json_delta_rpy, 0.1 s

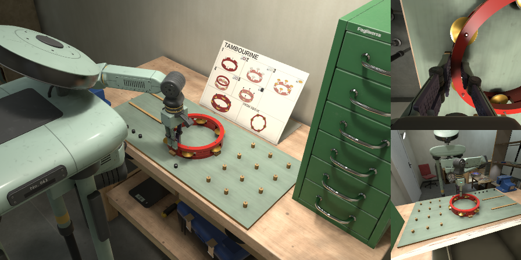R 533 15 65, 1 0 -100, 100 1 1, 16. Base. Camera -160 -754 929, 57 55 -62, 70 -71 1

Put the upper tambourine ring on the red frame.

{"arm": {"rotation": {"roll": 0.0, "pitch": 0.2, "yaw": 0.1}, "grip": 0.22}}
